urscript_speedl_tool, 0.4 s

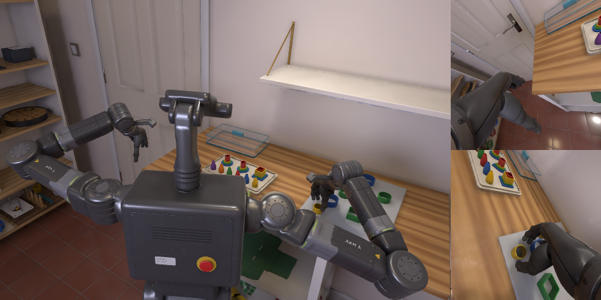R 353 707 902, 0 100 0, -10 0 99, 49, tips 15 14 124, 24 78 125, 7 79 126, -10 40 66, -22 39 59. L -319 621 1090, 0 100 0, -8 0 -100, 96, tips 15 12 123, 21 -106 124, 4 -106 125, -13 -107 122, -28 -104 102. Base. Camera 758, 1 49 87, 100 -2 0

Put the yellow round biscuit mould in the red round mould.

speedl(in_tool([0.001, 0.000, 0.044, 0.00, 0.00, 0.00]), a=5) # right
rq_move(175) # right
set_thumb([0.000, 0.010, 0.000]) # right
set_index([0.000, -0.012, 0.000]) # right
set_middle([0.000, -0.013, 0.000]) # right
set_ring([0.000, 0.000, 0.000]) # right
set_little([0.000, 0.000, 0.000]) # right
speedl(in_tool([0.000, 0.000, 0.000, 0.00, 0.00, 0.00]), a=5) # left
rq_move(0) # left
set_thumb([0.000, 0.000, 0.000]) # left
set_index([0.000, 0.000, 0.000]) # left
set_middle([0.000, 0.000, 0.000]) # left
set_ring([0.000, 0.000, 0.000]) # left
set_little([0.000, 0.000, 0.000]) # left
set_base([0.000, 0.000, 0.000])
